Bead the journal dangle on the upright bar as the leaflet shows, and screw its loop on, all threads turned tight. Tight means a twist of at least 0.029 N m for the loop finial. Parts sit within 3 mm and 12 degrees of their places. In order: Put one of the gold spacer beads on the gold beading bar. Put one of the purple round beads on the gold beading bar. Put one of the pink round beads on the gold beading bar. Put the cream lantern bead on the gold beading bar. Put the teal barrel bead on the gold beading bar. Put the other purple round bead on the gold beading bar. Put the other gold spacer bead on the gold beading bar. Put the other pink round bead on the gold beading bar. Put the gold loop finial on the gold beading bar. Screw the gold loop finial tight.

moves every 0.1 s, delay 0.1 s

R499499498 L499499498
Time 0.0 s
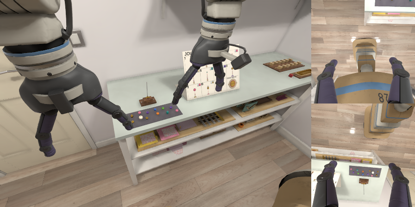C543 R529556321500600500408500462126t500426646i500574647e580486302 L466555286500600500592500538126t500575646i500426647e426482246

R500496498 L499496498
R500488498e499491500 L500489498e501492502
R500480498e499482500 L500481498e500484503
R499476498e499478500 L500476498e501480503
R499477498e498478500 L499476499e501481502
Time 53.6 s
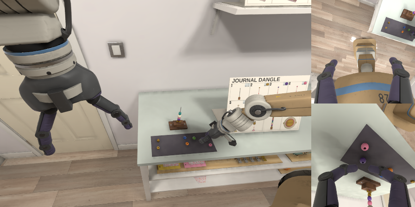C543 R561646343476593529423500436022t500480630i500519631e616547303 L466555287500600500592500538126t500575646i500426647e425484249

R500509499t500506500i500495500e494502506
R500506499
R499502499i500495500
Rt500503500i500495500
Rt500498500i500498500
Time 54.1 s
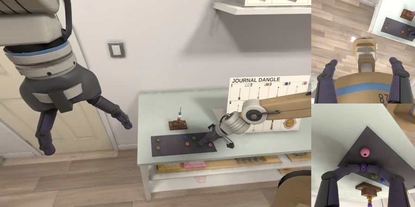C543 R561650343476593529423500436012t500486631i500514631e615548304 L466555287500600500592500538126t500575646i500426647e425484249

Rt500499498i500497498
Rt500501498i500495497
Ri500496497
Rt500504499i500496499
hold
R500495499
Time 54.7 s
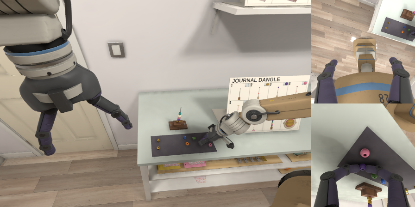C543 R561651343476593529423500436010t500486629i500512630e615548304 L466555287500600500592500538126t500575646i500426647e425484249

R499491499501500501500i500496498
R497485500i500495498
R495480502
R489475507
R483471512
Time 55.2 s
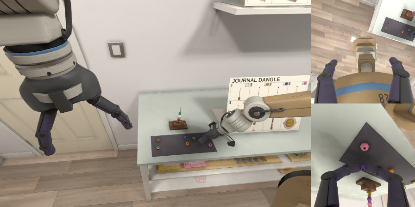C543 R559644344475592529423500436010t500486630i500512630e616545303 L466555287500600500592500538126t500575646i500426647e425484249

R478467516500499499500
R474463519
R472462520
R471463521500499500500e475483521
R471465521
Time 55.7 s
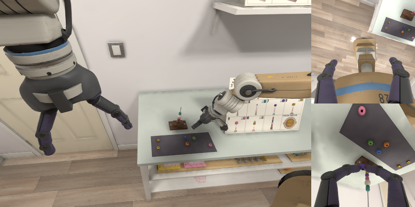C543 R547626354475592529424500435010t500486630i500512630e607539312 L466556287500600500592500538126t500575646i500426647e425484248

R472466520
R474470518
R477475516500499500500
R482484513
R486490509
